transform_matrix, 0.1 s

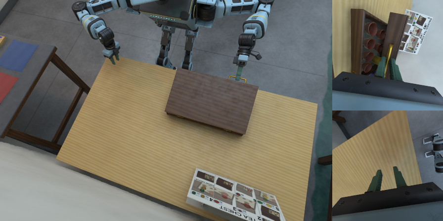R 472 -251 90, 18 0 -98, -97 17 -18, 32. L 429 529 159, 88 6 -48, 48 -1 88, 13. Base. Camera 1070 459 1222, -30 -22 -93, -33 94 -11
right matrix: -0.167 -0.969 0.180 0.472 -0.986 0.169 -0.001 -0.251 -0.029 -0.177 -0.984 0.090; gripper: 0.032
left matrix: -0.052 0.477 0.877 0.429 0.998 -0.006 0.062 0.529 0.035 0.879 -0.476 0.159; gripper: 0.013
base: 0.000 0.000 0.000

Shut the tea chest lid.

left matrix: -0.035 0.482 0.875 0.424 0.999 -0.009 0.045 0.530 0.030 0.876 -0.481 0.141
